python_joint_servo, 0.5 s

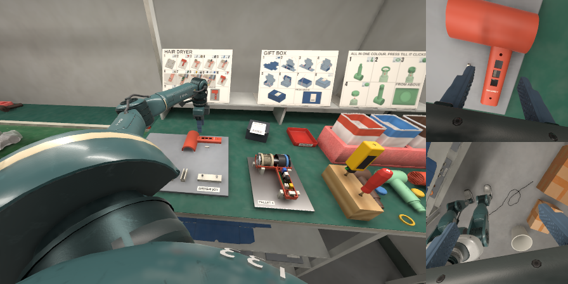R joints 5 119 30 122 -47 100 -138, 281 -308 374, 0 0 -100, 0 -100 0, 110. L joints 67 66 -61 61 -102 93 -57, 475 569 112, -1 0 -100, 75 66 -1, 60. Torso joints 502. Base. Head 47 39. Camera 88 63 521, 53 57 -63, 73 -68 0
right.servo_j([0.082, 2.083, 0.515, 2.125, -0.813, 1.739, -2.402])
right.gripper.move(0.110)
left.servo_j([1.173, 1.159, -1.067, 1.060, -1.778, 1.623, -0.997])
left.gripper.move(0.060)
torso.move(0.502)
base.move(0.000, 0.000, 0.000)
head.move(0.819, 0.681)

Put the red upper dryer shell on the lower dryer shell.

left.servo_j([1.109, 1.137, -1.080, 1.012, -1.771, 1.541, -1.018])
